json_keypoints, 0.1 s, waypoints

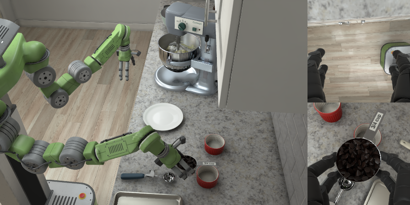R 779 -164 105, 51 23 -83, 52 -85 8, 72, tips 19 -44 146, 18 44 146, -18 35 146, -18 -37 146. L 417 550 32, 3 1 -100, -9 -100 -2, 126, tips 18 74 147, 18 -74 147, -18 -74 147, -18 74 147. Camera 793 -962 1136, -11 74 -66, 99 12 -3
{"right": {"points": [718.2, -192.0, 204.1, 754.9, -125.1, 100.7, 803.3, -203.2, 108.4], "thumb": [18.8, -44.4, 146.2], "index": [18.4, 43.7, 146.1], "middle": [-18.4, 35.2, 146.2], "ring": [-18.4, -36.6, 146.3]}, "left": {"points": [413.4, 548.5, 151.8, 410.3, 477.5, 30.6, 423.3, 623.0, 33.2], "thumb": [18.4, 74.0, 146.6], "index": [18.4, -74.1, 146.5], "middle": [-18.4, -74.1, 146.5], "ring": [-18.4, 74.1, 146.5]}}

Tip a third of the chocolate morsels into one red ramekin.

{"right": {"points": [772.1, -183.6, 203.9, 820.9, -159.8, 90.1, 844.0, -231.0, 111.7], "thumb": [18.6, -5.1, 135.4], "index": [18.4, -9.6, 126.8], "middle": [-18.4, -15.3, 123.1], "ring": [-18.4, 14.8, 123.4]}, "left": {"points": [413.0, 548.7, 152.1, 409.8, 477.7, 30.9, 422.9, 623.2, 33.3]}}
